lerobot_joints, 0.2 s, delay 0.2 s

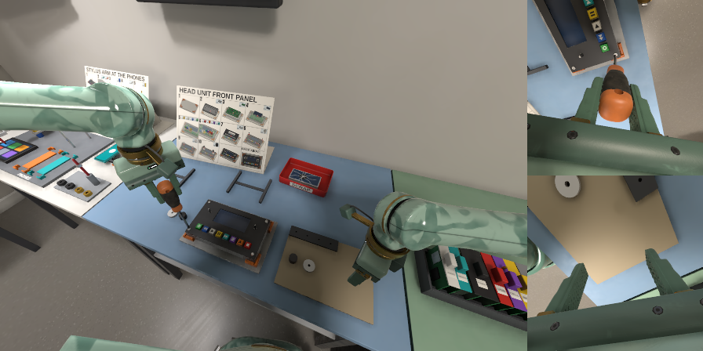R joints 78 55 -96 134 100 -101 56, 318 -207 96, -1 -1 -100, 83 -56 -1, 73. L joints 127 56 -125 123 126 -88 129, 397 261 217, 0 -1 -100, -69 73 0, 31. Torso joints 356. Base. Camera 140 8 573, 69 7 -72, 10 -100 0
{"right_j1.pos": 78.2, "right_j2.pos": 55.4, "right_j3.pos": -95.5, "right_j4.pos": 134.5, "right_j5.pos": 100.0, "right_j6.pos": -100.5, "right_j7.pos": 56.1, "right_grip.pos": 67, "left_j1.pos": 127.0, "left_j2.pos": 56.3, "left_j3.pos": -125.1, "left_j4.pos": 122.7, "left_j5.pos": 125.8, "left_j6.pos": -87.9, "left_j7.pos": 128.7, "left_grip.pos": 28, "t1.pos": 355.7, "forward.pos": 0.0, "left.pos": 0.0, "turn_left.pos": 0.0}

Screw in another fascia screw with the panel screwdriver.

{"right_j1.pos": 78.2, "right_j2.pos": 55.3, "right_j3.pos": -95.5, "right_j4.pos": 134.3, "right_j5.pos": 100.1, "right_j6.pos": -100.5, "right_j7.pos": 56.1, "right_grip.pos": 67, "left_j1.pos": 125.0, "left_j2.pos": 57.1, "left_j3.pos": -124.1, "left_j4.pos": 122.9, "left_j5.pos": 124.0, "left_j6.pos": -87.8, "left_j7.pos": 122.2, "left_grip.pos": 0, "t1.pos": 355.7, "forward.pos": -0.2, "left.pos": -0.1, "turn_left.pos": 0.0}
